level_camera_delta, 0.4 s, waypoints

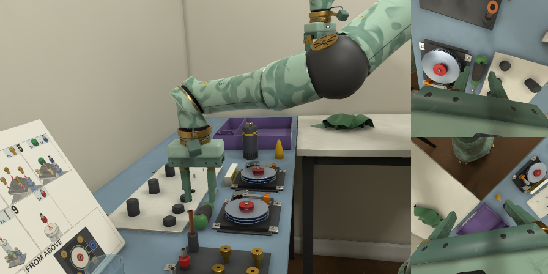R 354 85 1132, -1 100 -3, -75 -2 -66, 110. L -34 316 708, 0 100 0, -97 0 22, 42. Base. Camera 380, -2 25 97, 100 7 0

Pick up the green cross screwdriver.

R500500500 L486500505500500500500 B486494500
